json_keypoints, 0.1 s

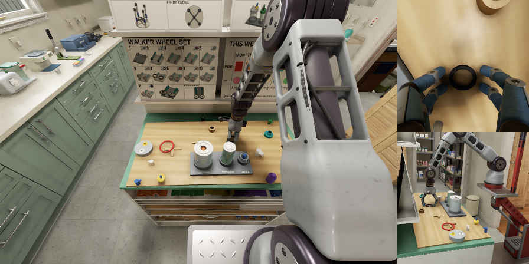R 751 -1 24, 0 0 -100, 97 -26 0, 61, tips 18 -39 147, 18 38 147, -18 39 147, -18 -39 147. Base. Head 0 47. Camera 206 190 657, 68 0 -73, 0 -100 0
{"arm": {"points": [751.5, -1.3, 144.1, 711.8, 9.1, 24.3, 790.2, -11.8, 24.0], "thumb": [18.4, -38.8, 146.7], "index": [18.4, 38.4, 146.6], "middle": [-18.4, 38.7, 146.5], "ring": [-18.4, -38.8, 146.7]}, "base": [0.0, 0.0, 0.000], "head": [0.002, 0.822]}

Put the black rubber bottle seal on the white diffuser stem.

{"arm": {"points": [751.6, -1.2, 143.8, 712.8, 8.9, 24.1, 789.0, -11.4, 23.6], "thumb": [18.4, -35.8, 146.7], "index": [18.4, 37.0, 146.5], "middle": [-18.4, 36.7, 146.6], "ring": [-18.4, -36.8, 146.7]}}
